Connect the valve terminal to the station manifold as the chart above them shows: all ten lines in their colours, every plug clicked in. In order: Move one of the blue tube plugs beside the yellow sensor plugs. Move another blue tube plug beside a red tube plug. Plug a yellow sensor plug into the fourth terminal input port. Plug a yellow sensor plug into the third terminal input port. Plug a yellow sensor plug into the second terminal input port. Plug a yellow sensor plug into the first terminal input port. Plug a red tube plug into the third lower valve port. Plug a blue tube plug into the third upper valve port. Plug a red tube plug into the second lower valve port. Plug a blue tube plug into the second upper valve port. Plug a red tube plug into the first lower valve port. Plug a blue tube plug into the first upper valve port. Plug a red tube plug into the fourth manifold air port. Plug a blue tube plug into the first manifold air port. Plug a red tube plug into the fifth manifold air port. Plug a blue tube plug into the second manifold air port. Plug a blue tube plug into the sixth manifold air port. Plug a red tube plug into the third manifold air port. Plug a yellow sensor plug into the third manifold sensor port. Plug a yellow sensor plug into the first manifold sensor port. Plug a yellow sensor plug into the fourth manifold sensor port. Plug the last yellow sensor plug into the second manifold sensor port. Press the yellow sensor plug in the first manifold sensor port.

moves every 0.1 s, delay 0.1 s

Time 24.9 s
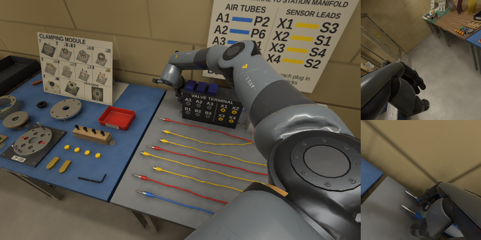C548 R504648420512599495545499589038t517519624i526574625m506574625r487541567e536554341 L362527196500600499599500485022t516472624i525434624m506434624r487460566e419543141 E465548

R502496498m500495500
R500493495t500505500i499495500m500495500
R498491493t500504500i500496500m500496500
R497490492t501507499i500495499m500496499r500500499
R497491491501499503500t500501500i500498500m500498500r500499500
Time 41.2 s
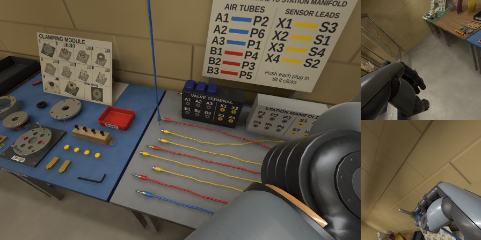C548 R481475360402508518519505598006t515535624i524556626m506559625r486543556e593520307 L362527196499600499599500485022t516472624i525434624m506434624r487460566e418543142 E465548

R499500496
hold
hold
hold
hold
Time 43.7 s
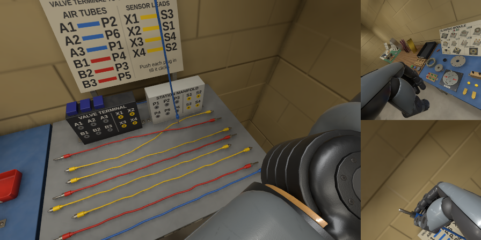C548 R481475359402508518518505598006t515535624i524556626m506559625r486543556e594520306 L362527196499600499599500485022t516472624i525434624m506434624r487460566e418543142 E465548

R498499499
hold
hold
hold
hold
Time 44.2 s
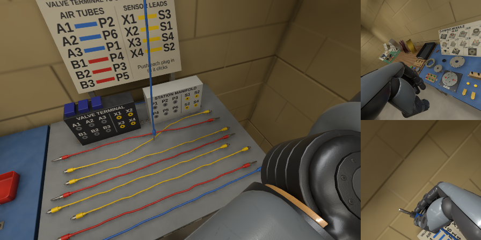C548 R481475359402508518518505598006t515535624i524556626m506559625r486543556e593520307 L362527196499600500599500485022t516472624i525434624m506434624r487460566e418543142 E465548

hold
hold
hold
hold
hold
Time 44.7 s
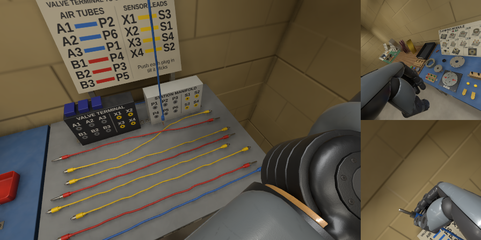C548 R481475359402508518518505598006t515535624i524556626m506559625r486543556e593520307 L362527196499600500599500485022t516472624i525434624m506434624r487460566e418543142 E465548

hold
hold
hold
hold
hold
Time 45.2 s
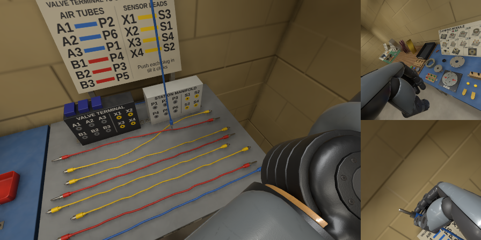C548 R481475359402508518518505598006t515535624i524556626m506559625r486543556e593520307 L362527196499600500599500485022t516472624i525434624m506434624r487460566e418543142 E465548

hold
hold
hold
hold
hold
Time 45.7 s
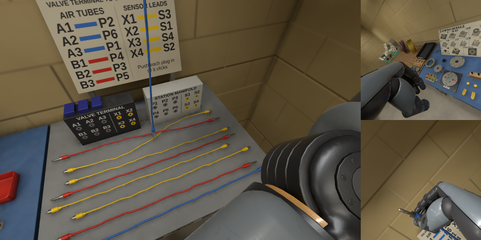C548 R481475359402508518518505598006t515535624i524556626m506559625r486543556e593520307 L362527196499600500599500485022t516472624i525434624m506434624r487460566e418543142 E465548

hold
hold
R503500501
R506501502500499500500
R509501503
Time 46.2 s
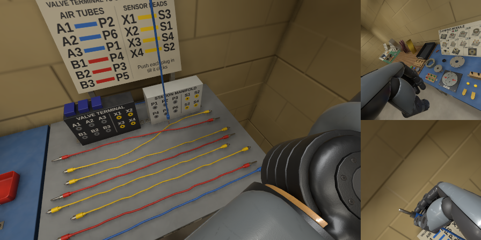C548 R482475359402509517518505598006t515535624i524556626m506559625r486543556e594521306 L362527196499600500599500485022t516472624i525434624m506434624r487460566e418543142 E465548

R512501503500498500500
R516501504500498501500
R519502506500497501500
R522503507500497500500
R524503508500496500500
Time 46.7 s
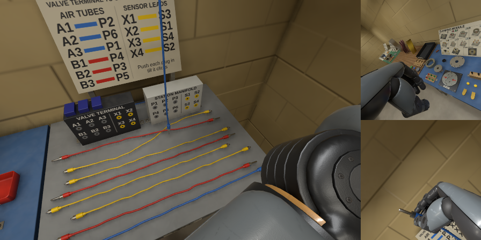C548 R489476361401508513514506599006t515535624i524556626m506559625r486543556e599524300 L362527196500600500599500485022t516472624i525434624m506434624r487460566e418543142 E465548

R527503508501496501500
R530504510501496501500
R533505511500496500500
R535505512500496500500
R537506512500496501500
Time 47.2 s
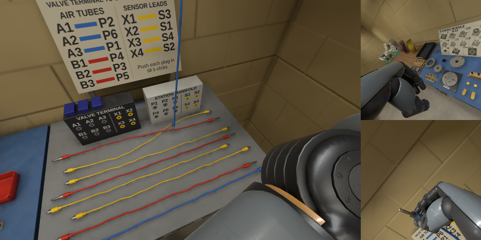C548 R505478366400507506506505600006t515535624i524556626m506559625r486543556e604530292 L362527196500600500599500485022t516472624i525434624m506434624r487460566e418543142 E465548

R539507513500496501500e506516492
R539507514500496500500e504515496
R539506514500496500500
R536506513500497500500
R533506512500498500500
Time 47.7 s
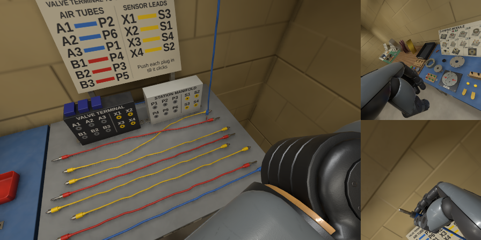C548 R526481373400506499499505600006t515535624i524556626m506559625r486543556e606536289 L362526196499600500599500485022t516472624i525434624m506434624r487460566e418543142 E465548

R529506511500498500500t504527489i499484494
R526505510500498500500t505530487i499482493m500486493
R523504509t505529488i499483493m500487494
R520504508500499500500t504526490i499485494m500488495
R517504507
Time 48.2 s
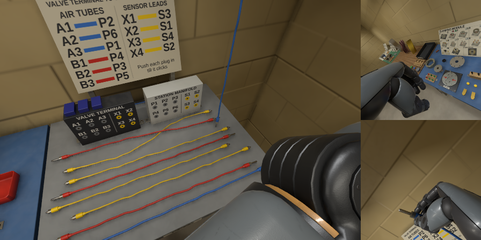C548 R540483378400506496496505600006t515535624i524556626m506559625r486543556e606537289 L362526196499600500599500485022t516472624i525434624m506434624r487460566e418543142 E465548

R514503506
R511503504
R509503504
R507502503
R505500502
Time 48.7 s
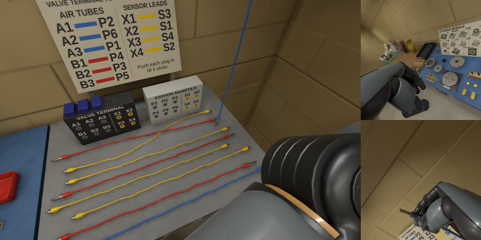C548 R547485381400505495495505600006t515535624i524556626m506559625r486543556e606538289 L362526196499600500599500485022t516472624i525434624m506434624r487460566e418543142 E465548

hold
R501500500
hold
hold
hold
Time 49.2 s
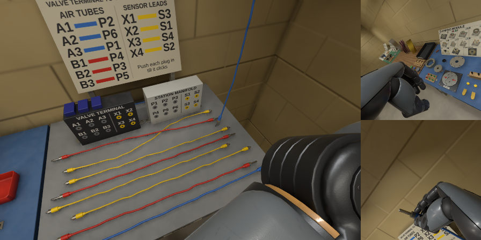C548 R548485381400506495495505600006t515535624i524556626m506559625r486543556e606538289 L362526196499600500599500485022t516472624i525434624m506434624r487460566e418543142 E465548

R497501499
R495502498
R491503496
R487505494
R482507492e502508496
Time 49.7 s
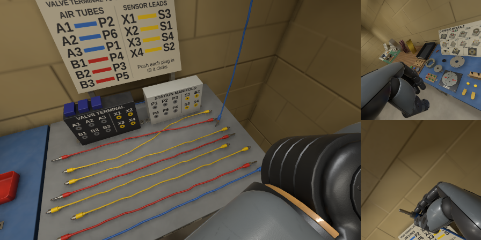C548 R545486380400506495495505600006t515535624i524556626m506559625r486543556e607538288 L362526196499600499599500485022t516472624i525434624m506434624r487460566e418543142 E465548

R477509490
R473510489500500499500
R470512488500500497500
R466513486501499497500
R464514485501498497500
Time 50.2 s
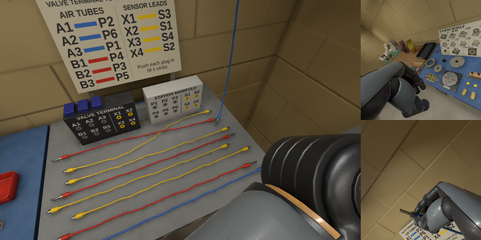C548 R531492374400508495496505600006t515535624i524556626m506559625r486543556e608541285 L362526196499600499599501485022t516472624i525434624m506434624r487460566e418543142 E465548

R462515484500496497500
R460517484500495496500
R457519484500493496500
R456520484501492496500
R455520483501491496500
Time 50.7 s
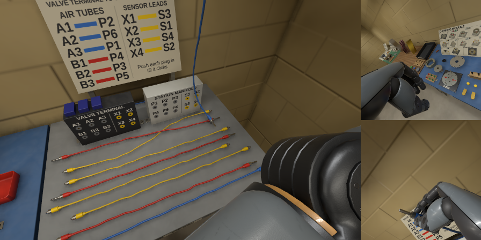C548 R510501365402514486487505599006t515535624i524556626m506559625r486543556e607539287 L362526196499600499599501485022t516472624i525434624m506434624r487460566e418543142 E465548

R456521483501491496500
R457522483501492496500
R458524484501492495500
R459526484501493495500
R460528484502494496500
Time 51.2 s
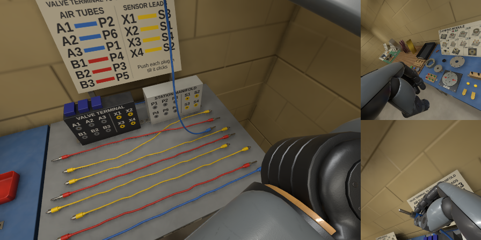C548 R487514356407522471472505596006t515535624i524556626m506559625r486543556e604534295 L362526196499600500599501485022t516472624i525434624m506434624r487460566e418543142 E465548

R461530485502495496500
R461531485502495495500
R462532484501496495500
R463533485501498496500t505528489i499484493
R464534485502499497500t505530487i499482493m500486493
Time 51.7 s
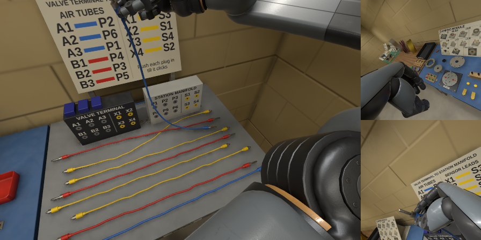C548 R466531347412531464463505593006t515535624i524556626m506559625r486543556e596527306 L362526196499600500599501485022t516472624i525434624m506434624r487460566e418543142 E465548

R465534485502499497500t506533485i498481492m500484492
R467533485t506535484i498480491e475487524
R469531486501500498500e471479521
R475525489501500498500e471473514
R483519492501500497500e475474508
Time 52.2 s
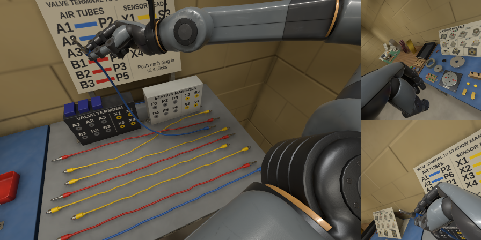C548 R448549339414535463462504593005t514535624i524555626m506558625r486543556e582518318 L362527196499600499599501485022t516472624i525434624m506434624r487460566e418543141 E465548

R487515494e480481506
R488513496500501498500e483492509
R487513496500501498500
R482521493501501497500
R474531489502500495500t506531486i499482492m500485492
